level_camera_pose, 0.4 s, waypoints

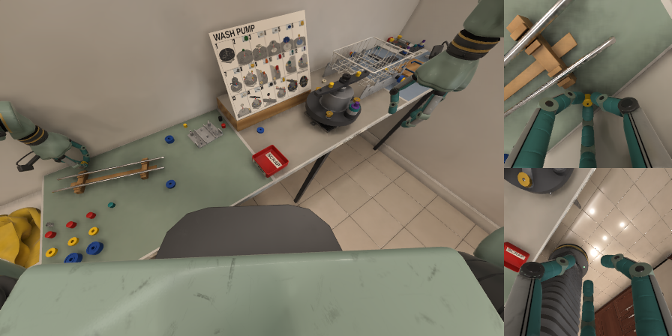R 415 307 363, 2 100 -1, 66 -2 -75, 45, tips 0 -30 146, 26 16 147, -26 15 146. L -651 535 362, 1 100 8, -98 3 -20, 11, tips 0 13 146, 12 -7 146, -11 -7 146. Base. Camera 558, 0 85 53, 100 0 0
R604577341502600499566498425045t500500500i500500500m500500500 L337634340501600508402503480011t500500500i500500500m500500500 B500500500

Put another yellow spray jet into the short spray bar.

L351619341501600508401503486000t500492496i490505495m510505495
